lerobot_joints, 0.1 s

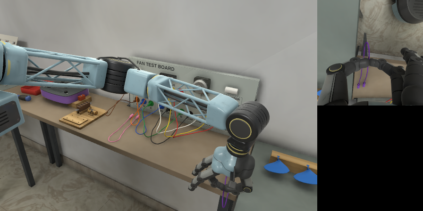R joints 19 108 -89 93 -67 -97 -21, 394 -616 44, 13 8 -99, 1 100 8, 0, tips 0 -13 158, 30 93 177, 0 4 161, -30 97 176. Torso joints 645. Camera -171 -590 601, 84 29 -45, 34 -94 2
{"j1.pos": 19.1, "j2.pos": 107.9, "j3.pos": -89.1, "j4.pos": 93.0, "j5.pos": -66.9, "j6.pos": -97.1, "j7.pos": -21.0, "grip.pos": 0, "thumb_x.pos": 0.0, "thumb_y.pos": -13.2, "thumb_z.pos": 158.1, "index_x.pos": 30.3, "index_y.pos": 93.3, "index_z.pos": 176.5, "middle_x.pos": 0.0, "middle_y.pos": 4.4, "middle_z.pos": 161.4, "ring_x.pos": -30.3, "ring_y.pos": 96.7, "ring_z.pos": 175.6, "t1.pos": 644.9}

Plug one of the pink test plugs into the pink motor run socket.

{"j1.pos": 22.4, "j2.pos": 108.6, "j3.pos": -90.7, "j4.pos": 91.4, "j5.pos": -67.3, "j6.pos": -98.8, "j7.pos": -28.8, "grip.pos": 0, "thumb_x.pos": 0.0, "thumb_y.pos": 6.7, "thumb_z.pos": 144.1, "index_x.pos": 30.3, "index_y.pos": 94.3, "index_z.pos": 176.6, "middle_x.pos": 0.0, "middle_y.pos": -26.6, "middle_z.pos": 134.4, "ring_x.pos": -30.3, "ring_y.pos": 94.9, "ring_z.pos": 176.6, "t1.pos": 644.1}
